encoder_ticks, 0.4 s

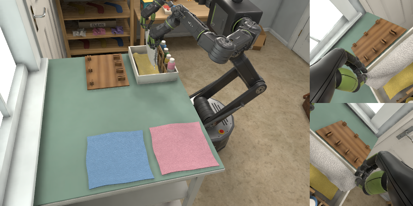R joints 90 40 -75 115 63 -87 62, 492 -104 1004, 2 0 -100, 98 18 2, 0, tips 17 42 123, 24 56 125, 5 54 124, -10 43 56, -22 42 51. L joints 98 40 -84 114 66 -82 65, 495 104 1005, 2 1 -100, -99 16 -1, 0, tips 17 -43 122, 23 -58 125, 5 -54 124, -10 -43 56, -22 -42 51. Torso joints 360. Base. Camera 809 1176 1682, -22 -68 -70, -97 24 7
3077,2501,1199,3351,2760,1061,2753,0,17,42,123,24,56,125,5,54,124,-10,43,56,-22,42,51,3168,2505,1091,3340,2799,1118,2789,0,17,-43,122,23,-58,125,5,-54,124,-10,-43,56,-22,-42,51,360,0,0,2048

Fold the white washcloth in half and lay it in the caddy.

3052,2514,1190,3406,2742,1054,2792,0,19,65,112,21,42,119,5,44,119,-10,43,56,-22,42,51,3143,2524,1081,3397,2773,1116,2829,0,18,-64,112,21,-44,120,5,-46,119,-10,-43,57,-21,-42,51,360,0,0,2048
